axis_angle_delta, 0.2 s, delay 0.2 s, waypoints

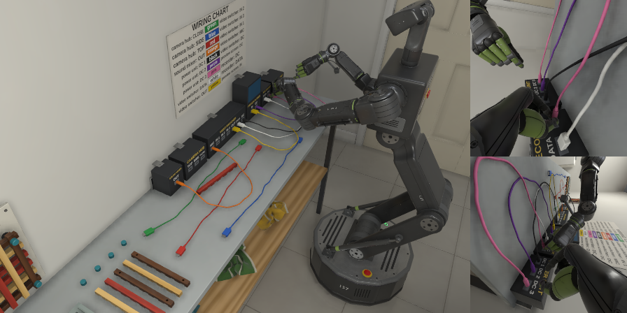R 575 -293 950, 79 4 -61, -4 100 2, 10, tips 15 29 124, 15 64 125, 6 44 74, -10 40 66, -21 39 60. L 645 -139 895, 74 -3 -67, 3 100 -1, 0, tips 22 -39 124, 16 -56 125, 7 -45 62, -10 -43 56, -22 -42 51. Base. Camera -129 1506 1911, 41 -67 -62, -86 -51 -1

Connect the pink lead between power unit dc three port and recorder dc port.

right position: 0.0 0.0 0.0; rotation: -0.87 -0.49 0.01 0.5; gripper: 1.0; thumb: 0.0 0.0 0.0; index: 0.0 0.1 0.0; middle: 0.0 -0.1 0.0; ring: 0.0 0.0 -0.1; little: 0.0 0.0 0.0
left position: 0.8 0.3 -0.1; rotation: -0.07 0.73 0.68 0.9; gripper: 0.1; thumb: -0.3 -2.7 -1.3; index: 0.5 2.5 -1.2; middle: 0.0 0.0 0.1; ring: 0.0 0.0 0.0; little: 0.0 0.0 0.0
base: 0.0 -0.1 0.0
